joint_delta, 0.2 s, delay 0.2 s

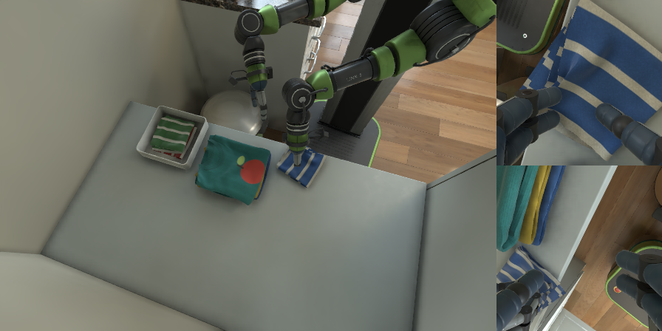R joints 39 -18 109 61 -78 98, 405 -295 110, 30 23 -93, -74 -56 -37, 63, tips 0 -40 146, 12 40 147, -12 40 147. L joints -49 26 54 -39 -75 -105, 472 -132 46, -9 10 -99, 94 35 -5, 30, tips 0 23 144, 12 -24 146, -12 -24 146. Torso joints 767. Base. Camera 847 -91 831, -32 -20 -93, -43 90 -5

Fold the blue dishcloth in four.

R500500500500500500501t500500500i500500500m500500500 L505484526504532469503t500503501i500500500m500500500 B500500500
